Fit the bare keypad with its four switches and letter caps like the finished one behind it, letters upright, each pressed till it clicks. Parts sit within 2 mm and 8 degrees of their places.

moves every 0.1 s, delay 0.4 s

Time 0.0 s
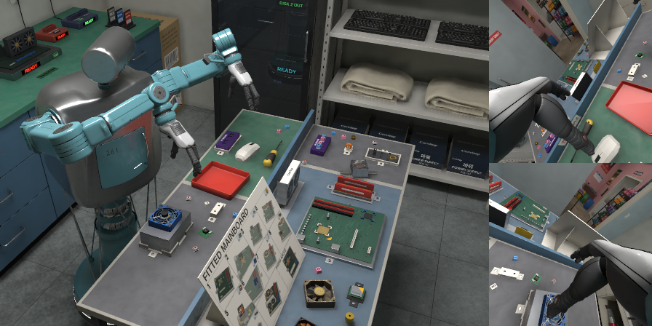C535 R463722563500600500571500429096t515488623i521606624m504606625e393684530 L505717652500600500430500571096t515512623i521394624m504394625e483713726

hold
Lm500502500
Li498500500m500519499
Li496500500m500544485
Li495500500m501555462
Lm502542456
Li498500500m502519468
Lm501505486
Lm500501493
Lm500500495
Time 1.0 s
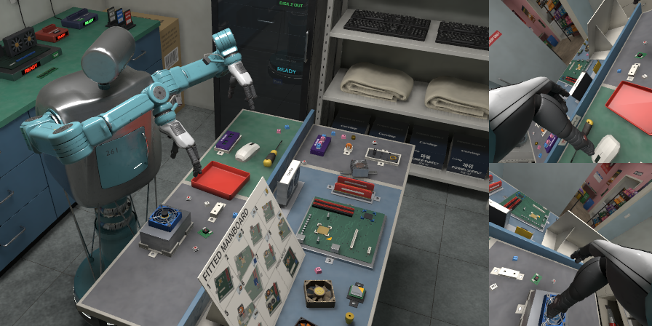C535 R463722563500600500571500429096t515488623i521606624m504606625e393684530 L505717652500600500430500571077t515512623i517395624m505446600e483713726

Rm500498500
Ri498500500m500481499
Ri496500500m500456485
Ri495500500m501444462
Rm502458456
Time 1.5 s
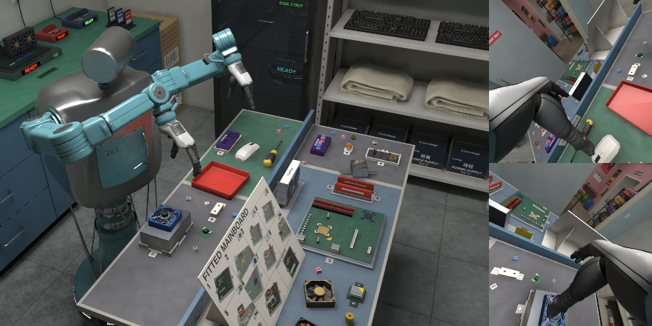C535 R463722563500600500571500429096t515488623i521606624m504606625e393684530 L505717652500600500430500571072t515512623i516395624m506456575e483713726

Ri498500500m502481468
Rm501496486
Rm501499493
Ri499499500m500500495
R500504498t500506501i499494501 L504502500500499500500t500494501i499506501
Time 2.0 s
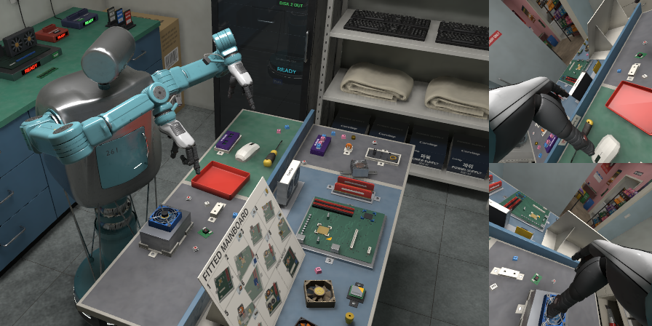C535 R463722563500600500571500429072t515488623i516604624m505545586e393684530 L505717652500600500430500571072t515512623i516395624m506456574e483713726

R501510495t500511501i500489501 L511506500500498500500t500489501i499511501
R503522488500503500500t500512501i500486498 L524514501500491500500t500488501i500511501
R505535481500507500500t500511499i500487493 L538522501500479500500t500489499i500512495
R506545476500510500500t500511493i500487485 L548527502500471499500t500489494i500513488
R507548474500510500500t500513486i501488485 L552529501500468499500t500487486i501514483
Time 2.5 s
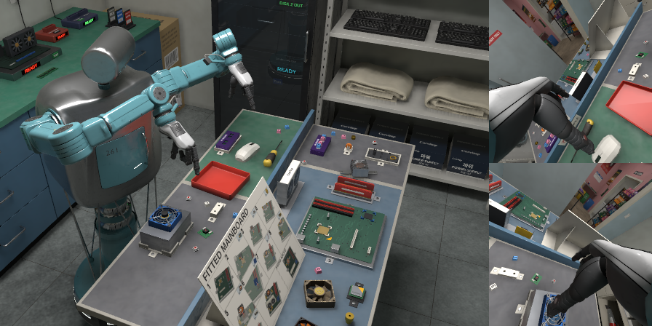C535 R463723563500600500571500429066t515491624i515601625m506544574e393684530 L506717652500600500429500570067t515509624i515398625m506456574e483713726

R507548474500510500500t500511484i501490490 L553530502500467499500t500489484i501511487
R507548475500511500500t501509488i502490496 L553530502500467499500t500491488i501510494
R506548474500511500500t501511494i501490499 L553530502500467499500t501490494i501510499
R506548474500510499500t501510498i500495500 L553530501500467499500t502490498i501505500
R506542476499509499500t501510499i500495500 L552532501500467499500t502490499i501505500
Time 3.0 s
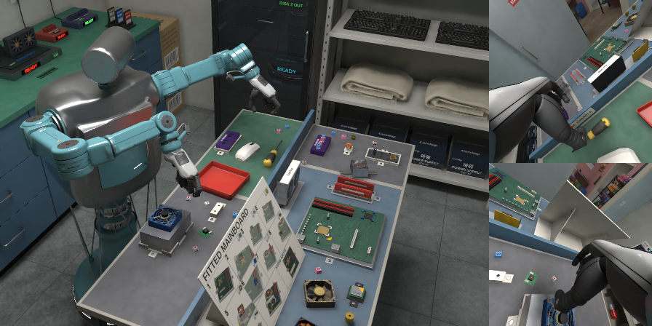C535 R466744552500600500560500420034t516512615i516578610m506544574e393694527 L528730653499600500406499533034t516488616i516421611m506456574e485713725

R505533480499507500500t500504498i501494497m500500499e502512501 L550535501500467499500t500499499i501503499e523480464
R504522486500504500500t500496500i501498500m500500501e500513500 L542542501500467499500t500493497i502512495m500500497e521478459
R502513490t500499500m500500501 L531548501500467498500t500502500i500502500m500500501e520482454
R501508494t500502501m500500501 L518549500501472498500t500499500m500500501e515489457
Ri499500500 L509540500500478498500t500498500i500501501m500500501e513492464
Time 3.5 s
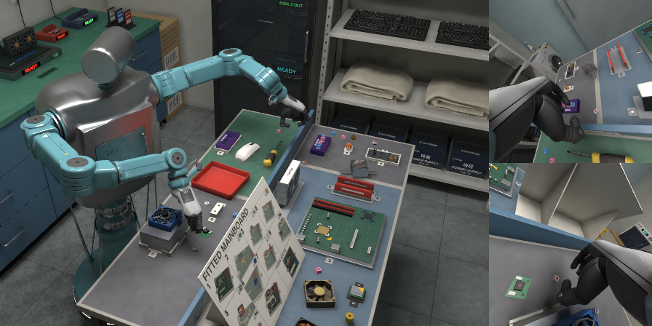C535 R470768539500600500544500410014t517526606i517567608m506544574e395707526 L556747654498600500403498474015t517474607i517432608m506456574e495706714

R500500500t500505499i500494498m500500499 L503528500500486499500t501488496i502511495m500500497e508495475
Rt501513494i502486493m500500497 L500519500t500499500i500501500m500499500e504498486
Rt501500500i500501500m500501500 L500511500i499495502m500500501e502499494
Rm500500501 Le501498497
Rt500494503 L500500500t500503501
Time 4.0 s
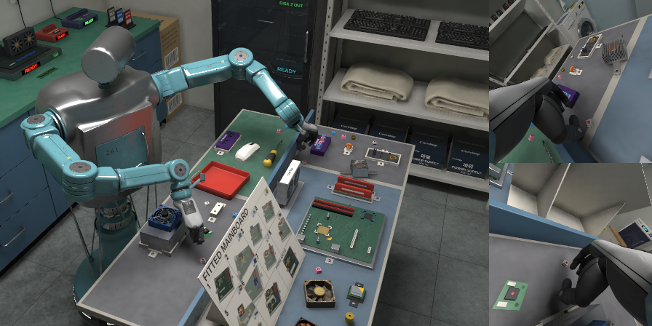C535 R471774535500600500542500409012t517527606i518566608m506543575e395711526 L568769655500600500428500431010t517471606i518437607m506457574e504698692

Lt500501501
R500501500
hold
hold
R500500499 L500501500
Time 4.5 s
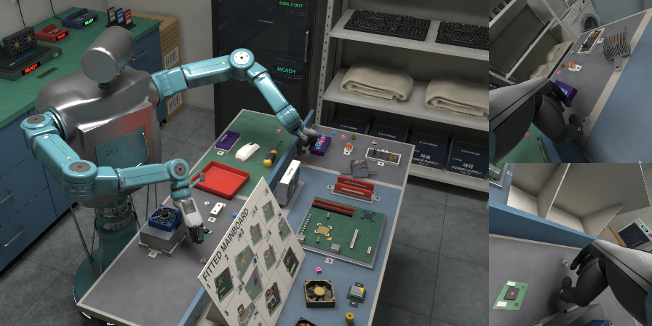C535 R470773535500600500542500409011t518529606i518565607m506544574e395711526 L568773655500600500429500429011t517472606i518435608m506456574e505697688

R502498496 L499503500499504500500
R505496491 L499507499499509500500
R509493483500503500500 L498511499500516500500
R513493475500505500500 L498516499500522500500
R513498475500505500500 L499518499500524500500
R510503482499503500500 L499518500500522500500
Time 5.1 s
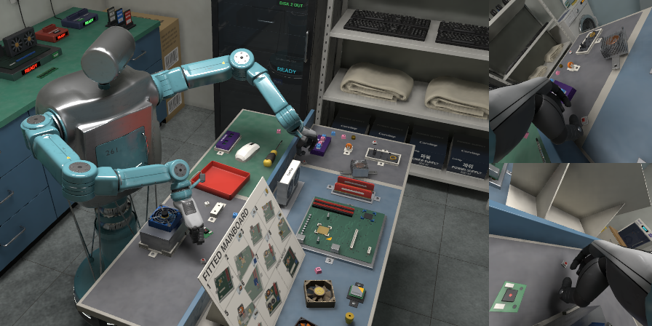C535 R471773533500600500542500409011t518529606i518566607m506543574e395711526 L568774655500600500426500432011t517472607i518435608m506456574e505698689

R506506489 L499515500500514500500
R503505493 L499512500
R501503497500500499500 L500507500
L500503500e501497497
R500500500 Le501497497
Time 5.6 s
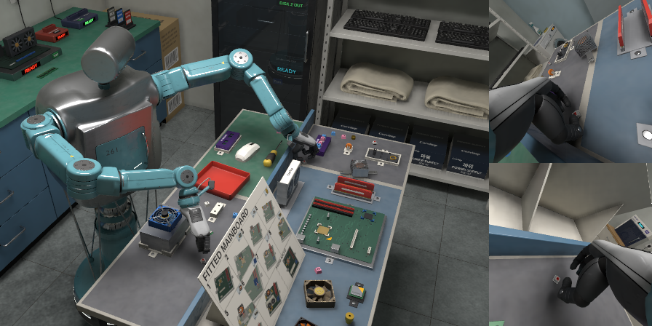C535 R477772523499600500536500407011t518529606i518566607m506543574e397711528 L567783655500600500407500464011t517472607i518435608m506456574e503701696

hold
hold
R500500500
L500500500
hold
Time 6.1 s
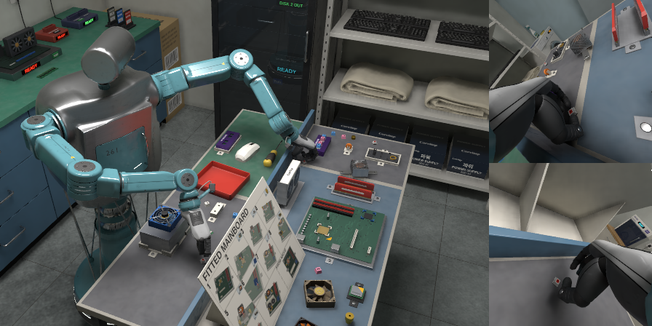C535 R477773522500600500536500407011t518529606i518566607m506543574e397712528 L567786655500600500406500466011t517472607i518435608m506456574e503701696

Lt500497500i500503500
Lt500495500i500505500
Li500505500
Li501505500
Li501505500
Lt501498500i501505500
Lt500498500i500505500
Lt500500499i500502499
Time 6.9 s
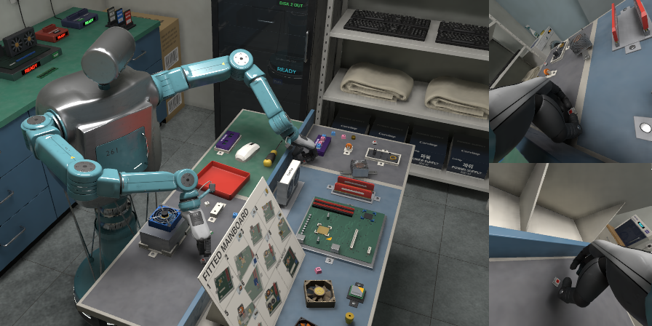C535 R477773522500600500536500407011t518529606i518566607m506543574e397712528 L567785654500600500406500465005t517468607i518439608m506457574e503701696

Lt500498498i500503497m500500498
Lt501495497i501505496m500500497
R500501500 Lt501495497m500500497
R500505500 Lt500494497i501507497m500500497
R500511499 Lt500494497m500500497
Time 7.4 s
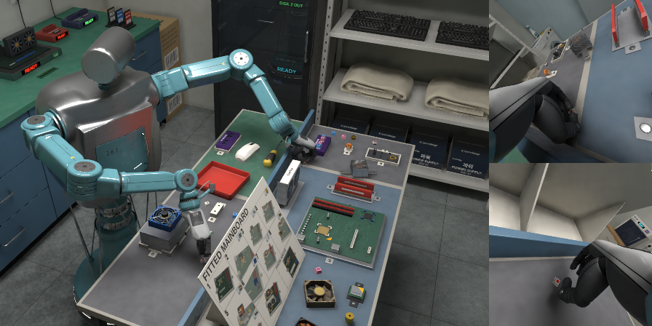C535 R477773522500600500536500407011t518529606i518566607m506543574e397712528 L567785654500600500406500465002t517467607i518443609m506457574e503701696

R500519499500501501500 Lm500500497
R500526500 Lm500500497
R501523501
R500516500 Lm500500497
R500509499
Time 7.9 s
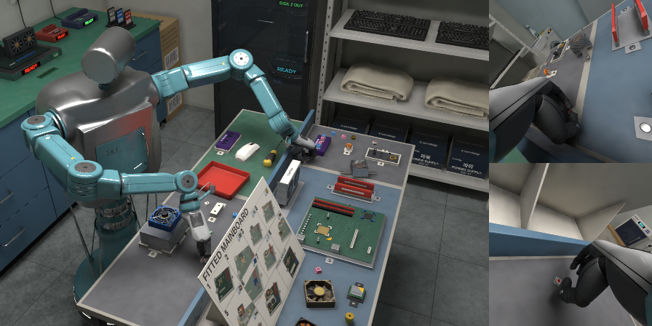C535 R477776521500600500536500407011t518529606i518566607m506543574e398714528 L567785654500600500406500465002t518467607i518443609m506456570e503701696

Lm500500497
R500501500
hold
Lm500499499
hold
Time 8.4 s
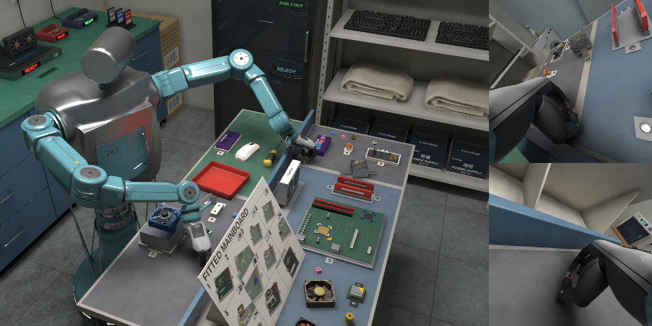C535 R477785521499600500535500406011t518529606i518566607m506543574e399719530 L567785654500600500406500465002t518467607i518443609m506456565e503701696

Rt500503500i500498501 L500499500
Rt500505500i500496501 L500492500
R500500500501500499500i500495500 L500481500
Ri501495500 L501463500500499500500
Ri501495500 L500447501500498500500
Rt500501500i501495500 L498440508500497500500
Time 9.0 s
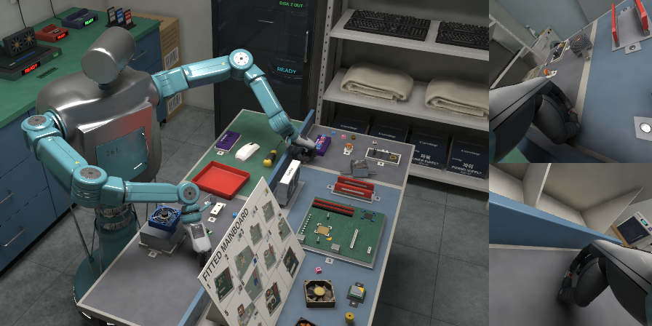C535 R477786521499600500535500406009t518530606i518565608m506543574e399719530 L567785654500600500406500465003t518467607i518443609m506455563e503701696

Rt500502500i500495500 L495441518500497500500
Rt500499499i500499499 L491452535501497500500
Rt500502498i500497498m500500498 L486466549501497501500
Rm500500497 L483478557500497501500
Rt501504498i501496498m500500497 L482485558e475565528
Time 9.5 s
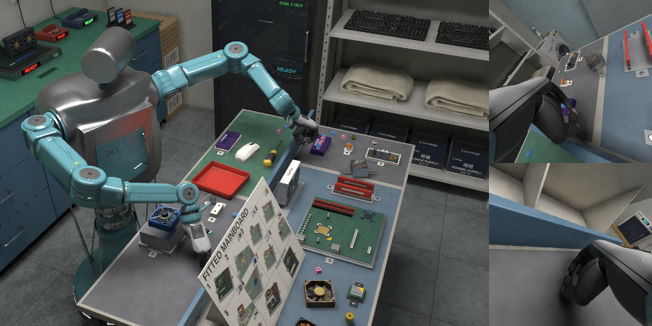C535 R477786521500600501535501406002t518534607i519559608m506543574e398719529 L567764656500600499407500463003t518467607i518443609m506455563e500697703

Rt501505498i501495498m500500497 L485492551501498500500
Ri501494497m500500497 L488497541502497500500
Rt500506497m500500497 L493503525
Rm500500497 L497507513
L499505506
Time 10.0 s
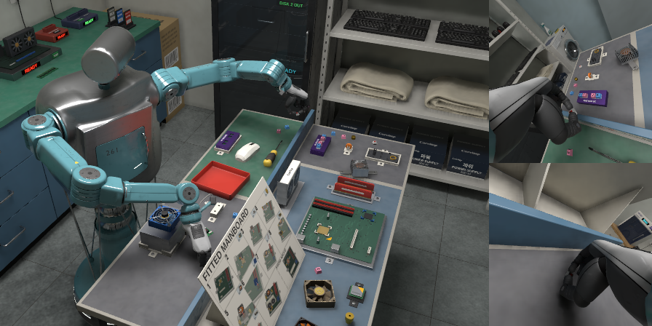C535 R477786522500600501535501406002t518533606i518558608m506543572e398719529 L559746680500600498408500460003t518467607i518443609m506455563e488719721

Ri501493497m500500497 L500502502
hold
Rm500500497
hold
hold
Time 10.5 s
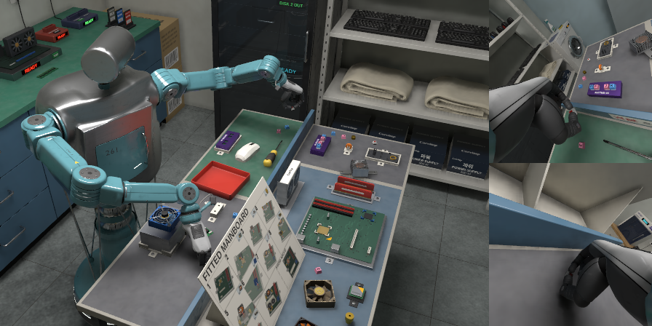C535 R477786521500600501535501406002t518534606i518558608m506544567e398719530 L556747692500600500409500458003t518467607i518443609m506455563e482730724

R500493500499500500500m500501499
R499482500499499500500
R492466499499496500500
R482456498500493501500
R466459495500492501500
R452468493501492500500
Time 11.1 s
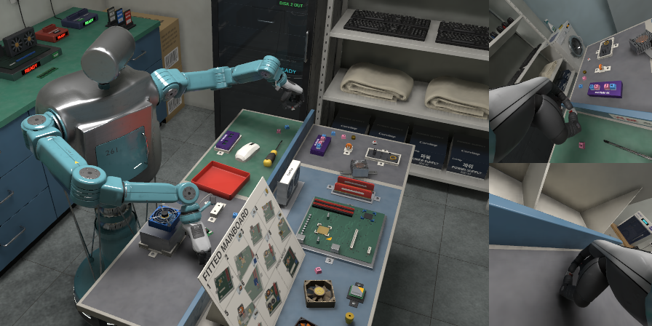C535 R477785521500600500535500406002t518533607i518557609m506544564e398718529 L556747692500600500410500457003t518467607i518443609m506455563e482730724

R445473492501491500500
R444474493500491501500
R444474493500491501500
R444475493501491501500
R443475492501491501500
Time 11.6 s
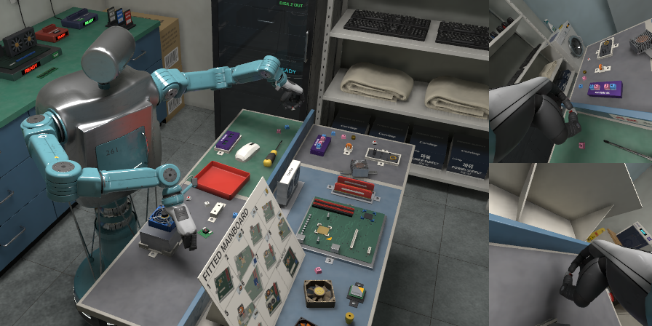C535 R464766519500600499546499411003t518533607i518557609m506545563e383706518 L556747692500600500410500457003t518467607i518443609m506455563e482730724

R443475492501492501500
R444475492500492501500
R445477493500491501500
R453484494501493500500
R464491495501495500500
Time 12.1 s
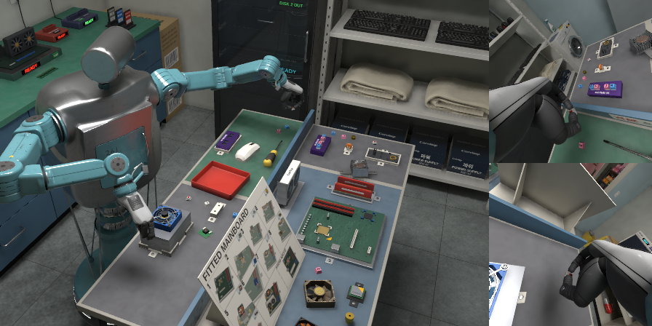C535 R437753516500600499559499419003t518533607i518557609m506545563e350700510 L556747692500600500409500457003t518467607i518443609m506455563e482730724

R477499496
R487504497
R494505499500500501500
hold
hold
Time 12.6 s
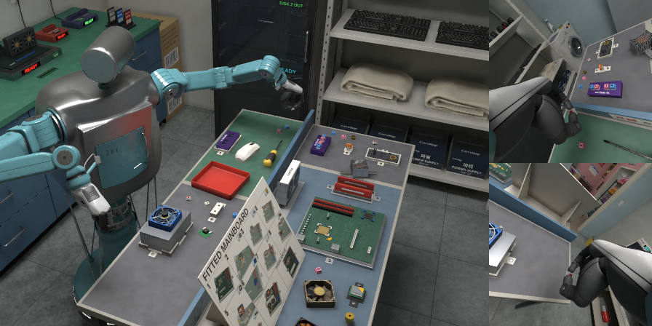C535 R408742512501600500570499429003t518533607i518557609m506545563e319702516 L556747692500600500409500457003t518467607i518443609m506455563e482730724

R500500500
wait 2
B499502501
B496508505
B492517510
B488525515
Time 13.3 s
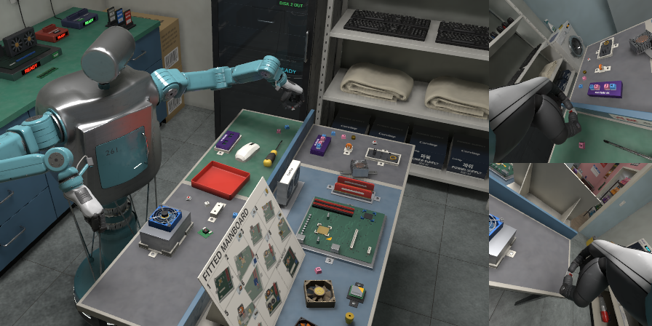C535 R405743511500600500571500429003t518533607i518557609m506545563e315703517 L556747692500600500410500457003t518467607i518443609m506455563e482730724

B484533520
B480540525
B477547529
B474552532
L500501501 B472555534
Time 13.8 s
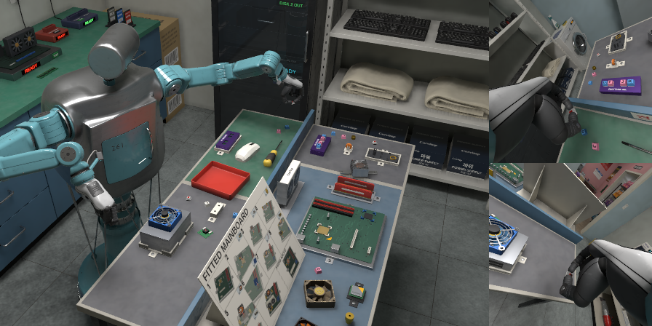C535 R412743521500600500573500432003t518533607i518557609m506545563e321703523 L557747707500600500411500454003t518467607i518443609m506455563e482729734

B471558535
B470560536
B469560537
B470559537
B471556535
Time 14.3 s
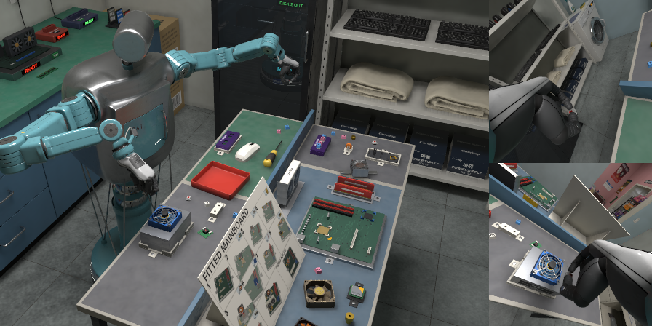C535 R433743552500600500580500440003t518533607i518557609m506545563e343703545 L557747752500600500416500445003t518467607i518443609m506455563e480730774

Lt499494497i502507496 B473553533
B475549530
B479543527
B482536523
B486529518
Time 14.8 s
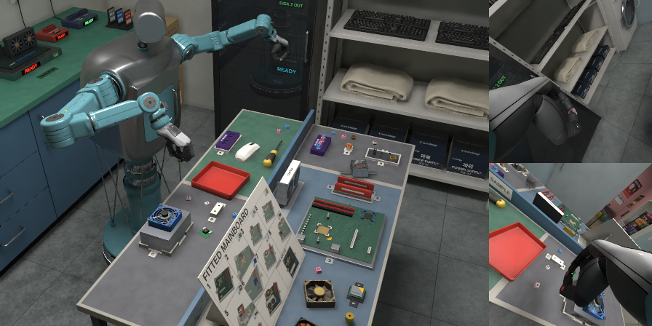C535 R457743600500600500588500453003t518533607i518557609m506545563e367703577 L549747817500600500426500433003t518467607i518443609m506455563e470730822

Lt502496498i500503499 B490522513
B494513508
Lt501499502i499500502m500501511 B502495497
Lt500498502i499500502
Lt500497502
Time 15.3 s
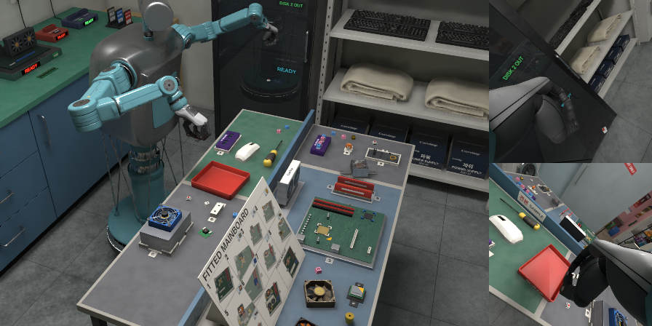C535 R467743630500600499592500461003t518533607i518557609m506545563e381703601 L540747854500600500432500427000t517462604i520449605m506455563e460730855

Lt500496500
Lt500498499i500502499
Lt501496497i501505497m500500498
Lt501495496i501507496m500500497
Lm500500497
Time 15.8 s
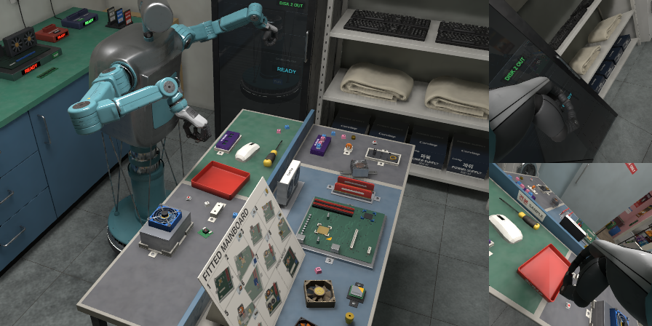C535 R467744628500600500592500460003t518533607i518557609m506545563e381703601 L540747852500600501432501427000t517460607i519448608m506457573e460730856

Lm500500497
Li501504497m500500497
Lt501495497m500500497
Lt501496497m500500497
Li501503498m500500497
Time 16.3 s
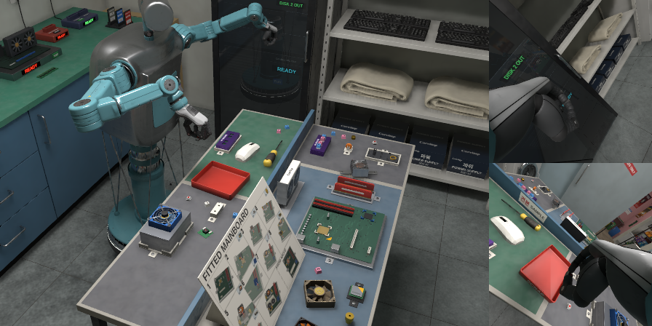C535 R467743629500600500592500461003t518533607i518557609m506545563e381703601 L540747854500600500432500427000t517460606i519450607m507457571e459730856

Lm500500497
Lm500500497
Lt501497498i501502499
Lt500501499i500499500m500499499
Lm500499501
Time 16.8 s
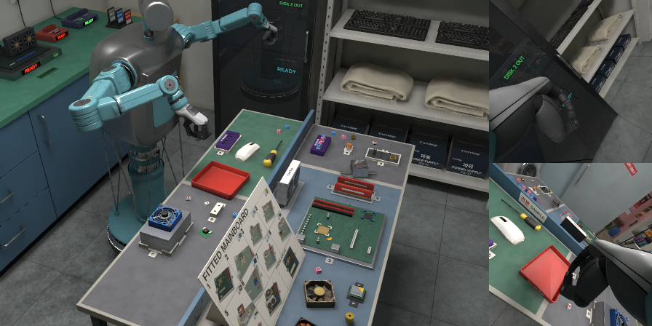C535 R467743629500600500592500461003t518533607i518557609m506545563e381703602 L540747854500600500432500427000t517460606i520450607m507456566e459730856

Lm500500503
Rt499506497i501493495
Lt501497499i500502499m500500502
R502501504 L500501496t500498499i500501499m500500502
R504504510 L501502488500502500500t500504501i499493501m500500504
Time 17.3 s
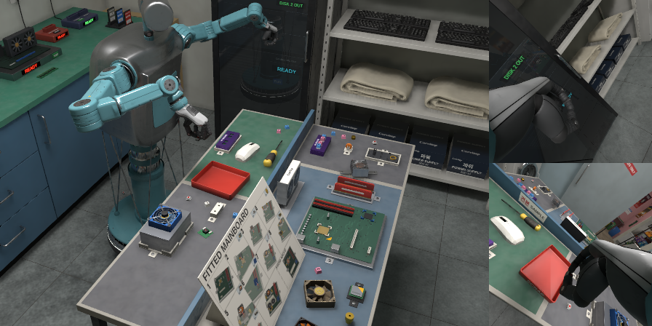C535 R467743629500600500592500461003t518533607i518557609m506545563e381703602 L540747854500600500432500427000t517461605i520449607m507456564e459730856

R510509523 L503504473500508500500t500512503i499485502m500500506
R516515537 L505507455500518500500t500513502i498484501m499500506
R521519548 L507510443500525500500
R523520552e562496510 L507510438500527501500
R523520554501499500500e564497517 L506510436499528501500i499499500m500500501e511479500
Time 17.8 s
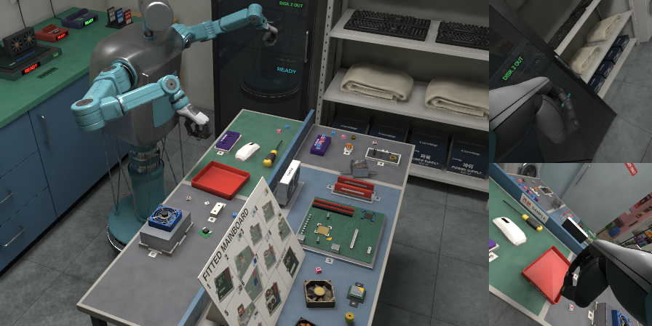C535 R468744632500600500592500460003t517533607i518557608m506545563e383703601 L540748850500600500430500428000t517462605i520445607m507456569e460729856

R523521554e564500524 L506510436499529500500
R522521554 L506510436499529500500
R522521553 L506511435499529500500t500499500i500501500
R523521553500499499500 L507511435499529500500e526445484
R523522553 L507510436499529500500e530449474
